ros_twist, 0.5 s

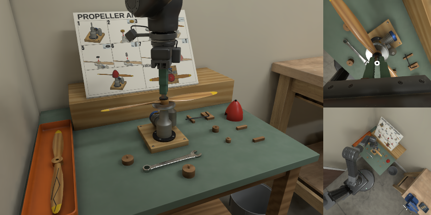R 584 193 174, 0 0 -100, 87 -49 0, 11. Base. Camera 17 411 396, 85 -32 -42, -35 -94 -1

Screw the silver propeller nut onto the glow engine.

twist: {linear: {x: 0.000, y: 0.000, z: 0.000}, angular: {x: 0.01, y: 0.00, z: -0.59}}
gripper: {position: 0.024}
cmd_vel: {linear: {x: 0.000, y: 0.000}, angular: {z: 0.000}}
